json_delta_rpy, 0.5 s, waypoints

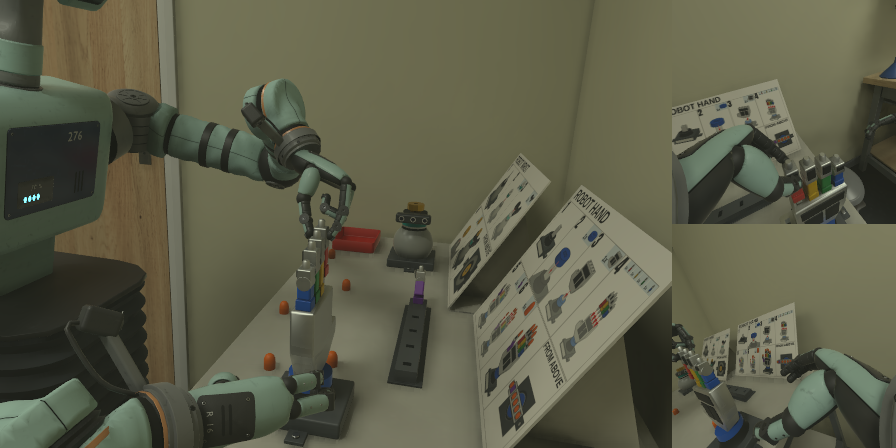R 571 -281 151, -11 92 -38, 98 16 8, 63, tips 12 1 104, 18 77 105, 3 77 105. L 556 -64 234, 2 -54 -84, -100 -2 -1, 7, tips 13 -25 104, 13 -51 106, 6 -38 53. Base. Camera 707 -669 411, -21 94 -26, 97 22 4

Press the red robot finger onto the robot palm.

{"right": {"position": {"x": 0.1, "y": -0.1, "z": 0.0}, "grip": 0.79, "thumb": {"thumb_x": 0.1, "thumb_y": -0.4, "thumb_z": 0.0}, "middle": {"middle_x": 0.0, "middle_y": -0.3, "middle_z": 0.0}}, "left": {"position": {"x": -0.5, "y": 0.0, "z": -4.9}, "rotation": {"roll": 0.0, "pitch": 0.5, "yaw": -0.6}, "grip": 0.00, "thumb": {"thumb_x": 1.0, "thumb_y": -9.1, "thumb_z": -2.5}, "index": {"index_x": 1.2, "index_y": 9.1, "index_z": -2.4}, "middle": {"middle_x": 0.0, "middle_y": -0.1, "middle_z": 0.0}}, "base": {"forward": -0.1, "left": 0.0, "turn_left": 0.0}}
